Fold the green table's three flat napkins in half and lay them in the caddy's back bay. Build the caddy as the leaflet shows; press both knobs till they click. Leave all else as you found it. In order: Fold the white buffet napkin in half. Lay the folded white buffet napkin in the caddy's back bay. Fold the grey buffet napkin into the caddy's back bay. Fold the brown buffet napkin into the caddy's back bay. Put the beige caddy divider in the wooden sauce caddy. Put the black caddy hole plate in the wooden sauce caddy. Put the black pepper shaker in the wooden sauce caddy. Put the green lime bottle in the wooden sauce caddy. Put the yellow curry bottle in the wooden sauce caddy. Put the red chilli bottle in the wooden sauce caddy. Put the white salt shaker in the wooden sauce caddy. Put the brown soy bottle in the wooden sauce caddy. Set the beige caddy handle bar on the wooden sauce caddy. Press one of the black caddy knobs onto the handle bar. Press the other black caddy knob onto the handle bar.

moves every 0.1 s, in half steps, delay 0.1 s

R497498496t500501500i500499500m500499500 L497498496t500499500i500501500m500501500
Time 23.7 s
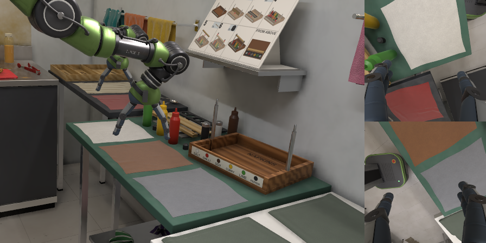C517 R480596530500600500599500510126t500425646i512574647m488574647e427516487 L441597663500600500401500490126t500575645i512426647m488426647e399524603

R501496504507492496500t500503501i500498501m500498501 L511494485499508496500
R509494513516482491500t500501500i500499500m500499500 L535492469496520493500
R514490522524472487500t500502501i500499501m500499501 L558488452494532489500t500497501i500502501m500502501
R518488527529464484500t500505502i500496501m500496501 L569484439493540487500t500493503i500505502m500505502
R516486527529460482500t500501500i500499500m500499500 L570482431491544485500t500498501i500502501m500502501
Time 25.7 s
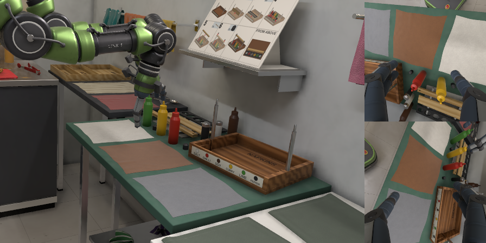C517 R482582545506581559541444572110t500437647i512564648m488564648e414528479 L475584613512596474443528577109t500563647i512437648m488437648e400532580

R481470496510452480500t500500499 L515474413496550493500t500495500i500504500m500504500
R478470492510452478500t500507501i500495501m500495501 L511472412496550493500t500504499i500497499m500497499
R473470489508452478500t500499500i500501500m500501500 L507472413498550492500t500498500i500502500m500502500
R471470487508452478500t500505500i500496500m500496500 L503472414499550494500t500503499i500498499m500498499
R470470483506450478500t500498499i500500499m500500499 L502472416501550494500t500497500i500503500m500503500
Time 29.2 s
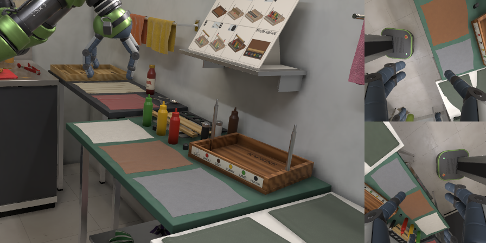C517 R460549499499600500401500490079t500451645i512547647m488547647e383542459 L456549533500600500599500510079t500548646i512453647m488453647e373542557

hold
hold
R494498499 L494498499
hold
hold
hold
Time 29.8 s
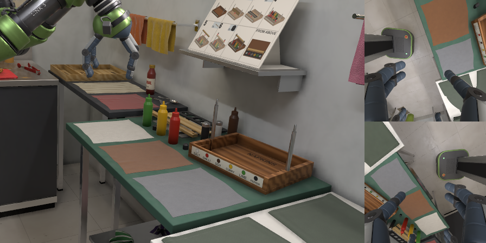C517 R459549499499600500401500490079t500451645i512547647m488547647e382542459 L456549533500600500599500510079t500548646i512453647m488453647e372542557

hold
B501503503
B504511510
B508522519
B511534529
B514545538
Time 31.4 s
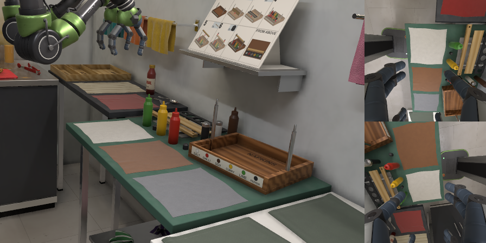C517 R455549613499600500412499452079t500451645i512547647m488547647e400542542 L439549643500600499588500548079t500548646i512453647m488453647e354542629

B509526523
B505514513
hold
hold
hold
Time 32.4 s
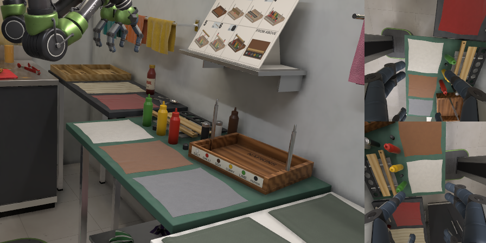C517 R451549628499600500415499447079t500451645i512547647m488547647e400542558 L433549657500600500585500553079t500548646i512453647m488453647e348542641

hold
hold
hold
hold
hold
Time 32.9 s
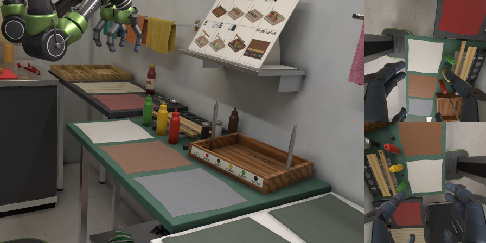C517 R451549628499600500415500447079t500451645i512547647m488547647e400542558 L433549657500600500585500553079t500548646i512453647m488453647e348542641

hold
R498504498 L498504498
R498512498e500512500 L498512498e500512500
R498524498e500524502 L498524498e502524500
R498536498e503540504 L498536498e504540501
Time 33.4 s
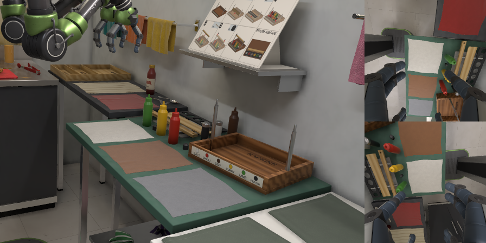C517 R451549628499600500415499447079t500451645i512547647m488547647e400542558 L433549657500600500585500553079t500548646i512453647m488453647e347542641

R498546498e503550504 L498546498e504550501
R498556498e500556500 L498556498e500556500
R498568498e497558495 L498568498e494558499
R498568498e497558495 L498570498e494558499
R498566498e497558496 L498566498e496558499
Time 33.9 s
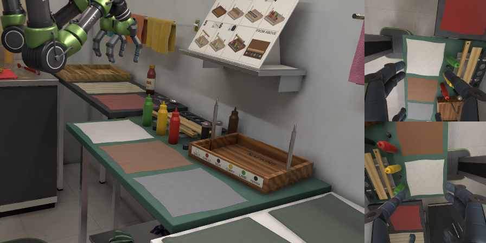C517 R451560628499600500415499447079t500451645i512547647m488547647e399551558 L433560657500600500585500553079t500548646i512453647m488453647e347551641

R498560498e500558500 L498560498e500558500
R498558498e500558500 L498558498e502558500
R500556498e502558502 L498556500e502558500
R500556498e500558502 L500556500e502558500
R500556498e502558502 L500554500e502558502
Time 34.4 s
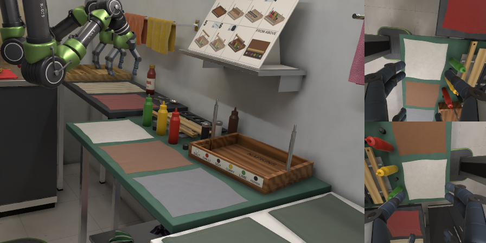C517 R451572628499600500415499447079t500451645i512547647m488547647e399563557 L433572657500600500585500553079t500548646i512453647m488453647e346563641

R498558500e500558502 L500556498e502558500
R498556500e500558502 L498556498e502558500
R498556500e500558502 L498556498e502558500
R498556498e500558502 L498558498e500558500
R498556498e500558502 L498556498e502558500
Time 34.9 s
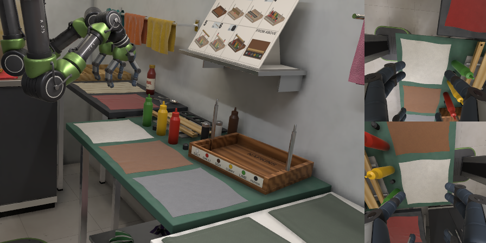C517 R451583628499600500415499447079t500451645i512547647m488547647e399574557 L433583657500600500585500553079t500548646i512453647m488453647e346574641

R498558498e500558500 L498558498e500558500
R498556498e500558502 L498554498e502558500
R498556498e500558502 L498556498e502558500
R498556498e500558502 L498556498e502558500
R498558498e500558502 L498558500e500558500
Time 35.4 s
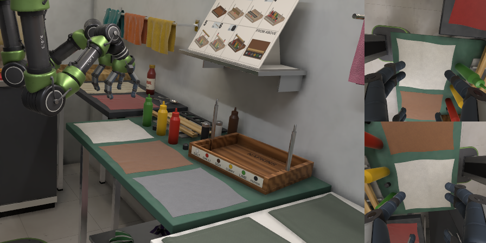C517 R451593628499600500415499447079t500451645i512547647m488547647e399585557 L433593657500600500585500553079t500548646i512453647m488453647e346585641

R500556500e500558502 L498556500e502558500
R500556498e500558502 L498556500e502558500
R500556498e500558502 L500556498e502558500
R498556498e500558500 L500556498e502558500
R498556498e500558502 L500556498e502558500
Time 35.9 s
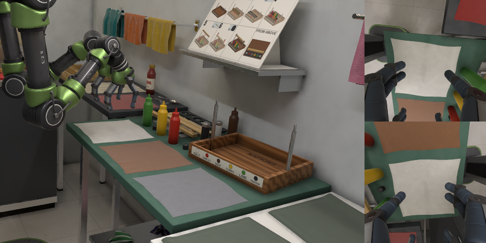C517 R451605628499600500415499447079t500451645i512547647m488547647e399596557 L433605657500600500585500553079t500548646i512453647m488453647e347596641

R498552500e503558504 L498552498e504558501
R498544500e506556509 L498544498e508556500
R498532500e505544507 L498532498e508544500
L500520500
hold
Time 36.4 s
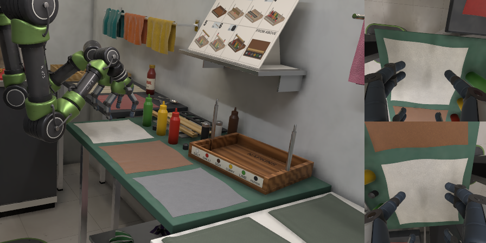C517 R451614628499600500415500447079t500451645i512547647m488547647e400607558 L433614657500600500585500553079t500548646i512453647m488453647e347607641

hold
R498502498 L498502498
L498500498
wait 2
R500508498 L500508498
R500518498 L500518498
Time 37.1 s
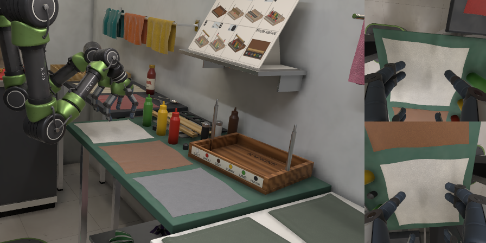C517 R451615628499600500415499447079t500451645i512547647m488547647e400608558 L433615657500600500585500553079t500548646i512453647m488453647e348608641

R500532498 L501532496
R502544498500502500500 L501542496
R501550496 L503550495500502502500
R501554496 L503552495
R502550498 L503550495
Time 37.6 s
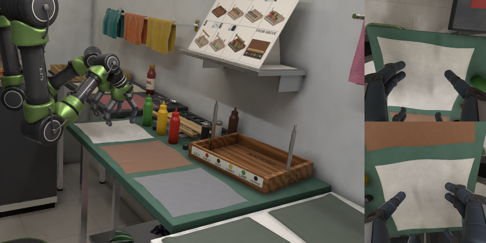C517 R451621628499600500415499447079t500451645i512547647m488547647e398609555 L433621657500600500585500553079t500548646i512453647m488453647e345609641

R500544498 L501544496
R500534498 L501534496
R500524498500502500500 L501526496498500500500
R500516498
L500508498
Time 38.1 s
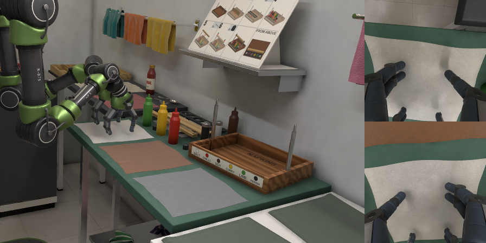C517 R452629628499600500415499448079t500451645i512547647m488547647e396609552 L434629656499600500585501552079t500548646i512453647m488453647e342609641

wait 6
L500498500
hold
hold
R500500500 L500500500
R500502500 L498504500
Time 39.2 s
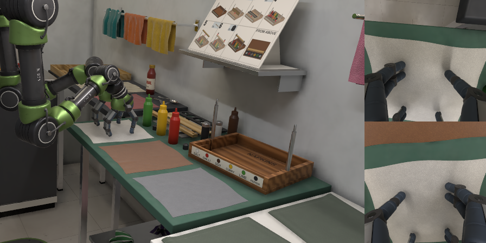C517 R452630628499600500414499448079t500451645i512547647m488547647e396609552 L434630656499600499585502552079t500548646i512453647m488453647e342609641

L498506500
R498504500 L498508500
L498508498
R498504498 L498508498
L498506498
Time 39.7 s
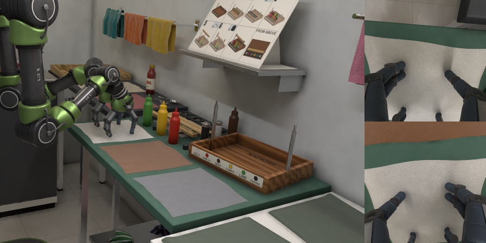C517 R452631628499600500414499448079t500451645i512547647m488547647e396609552 L435631656499600499585502552079t500548646i512453647m488453647e341609641

L498508498
R500502498 L498506498
R500504500
R500506500 L498504498t500501500
R500506500
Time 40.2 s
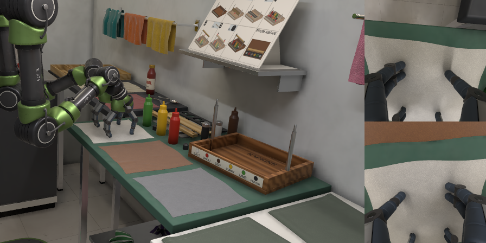C517 R452631628499600500414499448079t500451645i512548647m488548647e396609551 L434631656499600500585501553079t500549645i512453647m488453647e341609641

R498508500
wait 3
Rt500503500i500498500m500498500 Lt500497500i500502500m500502500
R498506498t500510500i500493500m500494500 Lt500491500i500506500m500506500
R498504498t500516499i500489499m500489499 Lt500486499i500511500m500511500
R498504498t500517499i500487500m500487500 Lt500485499i500511500m500511500
Rt500521497i500484499m500483499 L498506498t500482498i500514499m500514499
Rt500514498 Lt500488499
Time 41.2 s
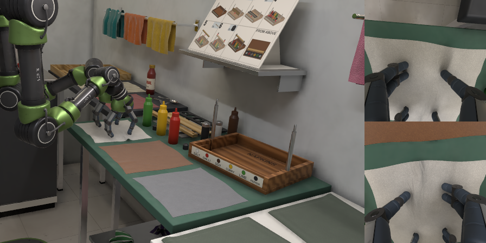C517 R452631628499600500414499448059t500464645i512540646m488540646e395609551 L435631656499600499585501552061t500538645i512460647m488460647e341609641

Rt500507499i500491499m500490499 L498504500t500494499i500508499m500508499
Rt500495501i500499500m500498500 Lt500502501i500502500m500501500
Rt500488503i500505501m500504501 Lt500508502i500495501m500495501
Rt500486502i500507501m500505501 Lt500510502i500494501m500493501
Rt500487502i500507501m500506501 Lt500511502i500493501m500493501
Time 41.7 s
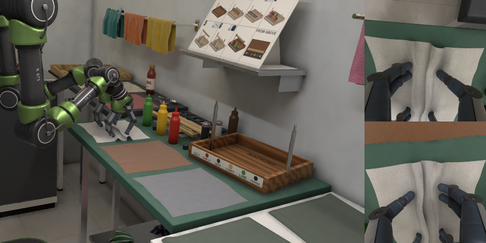C517 R452631628499600500414499448048t500469644i512534646m488535646e396609551 L434631656499600499585501552049t500531644i512466646m488466646e341609641

R500504500t500488501i500506500 Lt500512501i500494500m500494500
Rt500490501i500506500m500505500 L500504500t500512501
Rt500491500m500505500 Lt500511501
Ri500501500 Lt500510500i500501500m500501500
Ri500498500 Lt500509500
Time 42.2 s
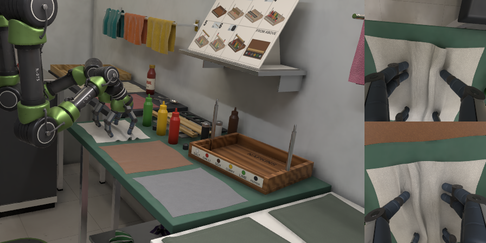C517 R452631628499600500414499448064t500459645i512541646m488539647e395609551 L434631656499600499585501552063t500539646i512459646m488459647e341609641

Rt500500501i500499500m500501500 L500506500t500501500i500501500m500501500
Rt500510500i500493500m500493500 Lt500490499i500506499m500506499
Rt500520497i500486498m500486498 Lt500482498i500512499m500512499
Rt500527494i500481497m500480497 Lt500477495i500515498m500515498
Rt500526493i500481496m500480496 L496504499t500476494i500516497m500516497
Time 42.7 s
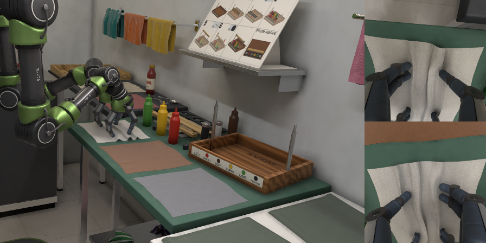C517 R452631628499600500414499448047t500468644i512532646m488531646e396609551 L435631656499600499585501552049t500533644i512467646m488467646e341609641

Rt500514497i500487499m500486498 Lt500485497i500513498m500513498
Rt500504500i500494500m500493499 L498502500t500496501i500507500m500507500
R500500500t500493504i500504502m500504502 L498502500t500501503
Rt500485505i500511503m500512503 Lt500503503i500501502m500501502
Rt500483505i500512503m500514503 L500504500t500503502i500500501m500500501
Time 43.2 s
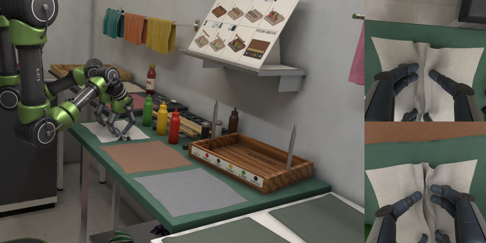C517 R452632628499600500414499448019t500483642i512519644m488518644e395609551 L434632656499600499585502552019t500516642i512479644m488479644e341609641

R498502498t500486503i500512502m500512502 L500506500
Rt500488502i500510502m500510502 L500506500t500502501i500499501m500499501
Rt500489501i500509501m500507501 Lt500503502
Rt500490501m500506501 Li500498501m500498501
Rt500501500i500500501m500499500 Lt500504502i500498501
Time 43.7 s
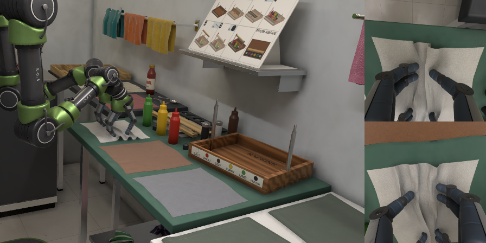C517 R452631628499600500414499448045t500469645i512530646m488531647e395609551 L434632656499600499585502552020t500516644i512479645m488479645e341609641

Rt500509499i500494499m500494499 L498504500t500508502i500496501m500496501
Rt500516497i500489498m500489498 Lt500512502i500494501m500494501
R498504498t500520494i500484496m500486496 Lt500513502i500493501m500493501
Rt500514496i500488498m500490498 Lt500513501i500493501m500493501
R500502500t500504500i500493500m500496500 Lt500512501i500494501m500494501
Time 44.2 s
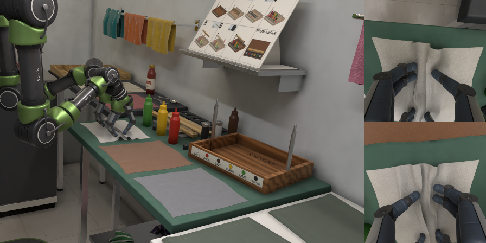C517 R452632628499600500414499448018t500484641i512520644m488519644e395609551 L434631656499600499585501552030t500522644i512475646m488476646e341609641

R500502500t500498502 Lt500511501i500495501m500494501
Rt500497503m500501502 L498504498t500509501i500495501
R500504498t500497502i500501501 Lt500507502
Rt500497502m500502501 Lt500504501i500497501m500497501
Ri500501501m500502501 Lt500497500i500502500m500502500
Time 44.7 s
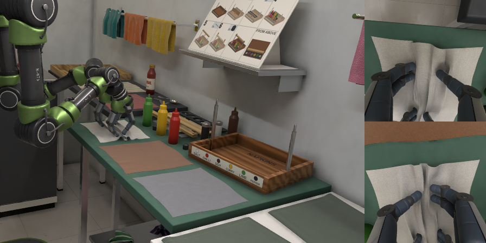C517 R452632628499600500414499448016t500485643i512518645m488517645e396609551 L435631656499600499585501552042t500530645i512472646m488472646e341609641

Lt500493499i500506499m500506499
Rt500496502 Lt500490498i500508498m500508498
R498504500i500502501 L498506498i500506499m500507499
Rt500495502m500503501 Lt500488497i500509498m500509498
Rt500493502i500504501m500505501 Lt500491498i500507499m500507499
Rt500490502i500506501m500507501 Lt500496500i500505500m500505500
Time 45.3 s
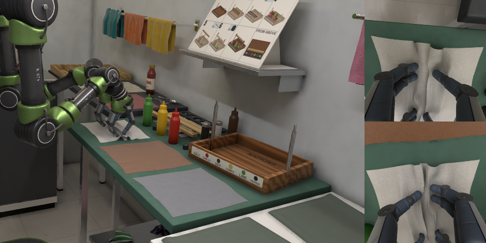C517 R452631628499600500414499448016t500485643i512518645m488518645e395609551 L434632656499600499585501552025t500521643i512479645m488479645e341609641

R500504500t500489502i500507501 L500504500t500501502i500502501m500502501
Rt500489502i500507501m500507501
R500504498t500489502i500506501m500506501 Lt500503502i500500501m500500501
Rt500489502i500505501
Rt500490502i500505501m500504501
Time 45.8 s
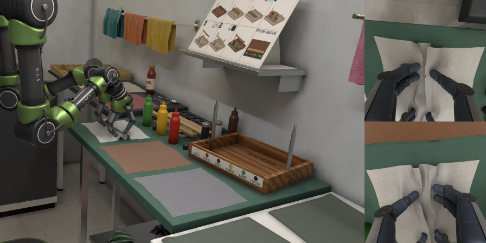C517 R452631628499600500414499448028t500478644i512523646m488524646e395609551 L434632656499600499585502552018t500517644i512482645m488482645e341609641

Rt500499501i500500501m500500501 Lt500503501
Rt500507499i500494499m500494499 L500504500t500504501i500498501m500498501
Rt500514496i500489497m500489497 Lt500506502i500496501m500497501
R500504500t500517494i500487496m500487496 Lm500496501
Rt500518493i500486496m500486496 Lt500501501i500500501m500500501
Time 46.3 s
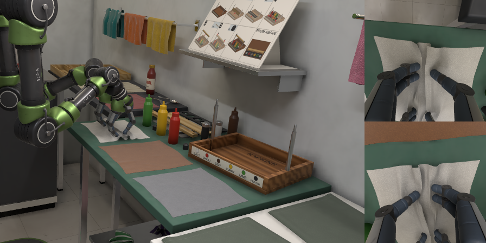C517 R452632628499600500414499448017t500484643i512518645m488518645e395609551 L434631656499600499585502552020t500518644i512481646m488481646e341609641

R500502500t500510497m500491498 Lt500498500i500503500m500503500
Rt500503500i500496500m500496500 Lt500496499i500505499m500505499
R500504498t500498503i500500502m500500502 Li500504499
R498506498t500496503i500502502m500502502 Lt500498499m500503499
Rt500495503i500503502 L500502500t500501501i500502500m500502500
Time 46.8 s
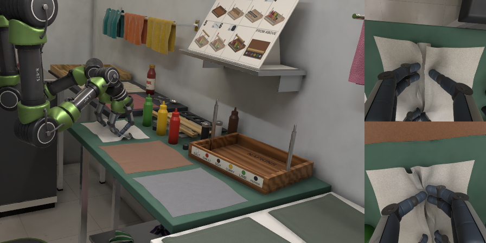C517 R452632628499600500414499448000t500494641i512509643m488510643e395609551 L434631656498600499585502552016t500515643i512483645m488483645e341609641

Rt500496503m500503502 Lt500502501i500501500m500500501
Rt500495503i500504503m500504503 L500504502i500500501
Lt500499500i500503500m500503500
R500506498t500493503i500505502m500505502 Lt500494498i500506498m500506498
Rt500491503i500507502m500506502 Lt500492497i500508498m500508498
R500506500t500490503m500507502 Lt500494498
Rt500489504i500508503m500508503
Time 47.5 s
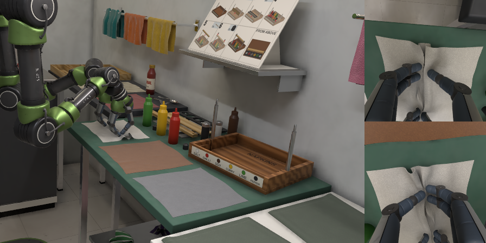C517 R452632628499600500414499448001t500491643i512510644m488510644e395609551 L434632656498600499585502552009t500511642i512486645m488485645e341609641

Rt500489504i500508503m500508503 Lt500500501i500501500m500504500
R498506498t500496502i500503502m500503502 L500504500t500497499i500504499m500506498
R498506498t500501500i500499500m500499500 Lt500495498i500505499m500508498
Rt500504499i500497499m500496499
R500504498t500504499i500497499 Lt500497500
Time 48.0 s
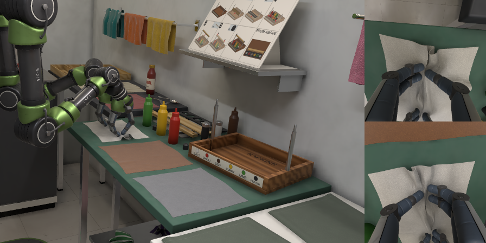C517 R452631628499600500414499448007t500488644i512513645m488513645e395609551 L434632656499600499585502552002t500507641i512490644m488488645e341609641

Rt500509497i500493498m500493498 Lt500493497i500508497m500508497
R498504498t500514494i500490497m500489496 L500504500t500492497i500509497m500508497
R498504498t500516492i500487495m500486495 Lt500489494i500512495m500512495
Rt500515491i500487494m500486494 Lt500489494i500510496m500513495
R500504498t500516491 L500504500t500489494m500514494
